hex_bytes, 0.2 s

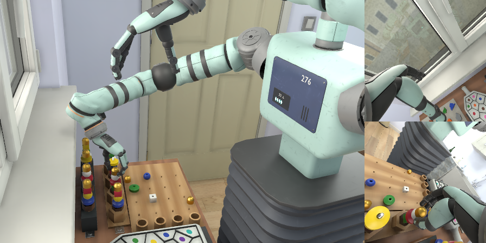R -155 580 813, 0 100 0, 89 0 -46, 27, tips 12 20 104, 20 59 105, 5 59 105. L -45 174 528, 0 100 0, 93 0 37, 81, tips 13 10 103, 18 -89 104, 3 -90 105. Base. Camera 705, 3 45 89, 100 -8 0

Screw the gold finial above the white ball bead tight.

800800800800800800C907FF8438008007B28008007BE801805800800800800800000800800800800800800800800800800800800
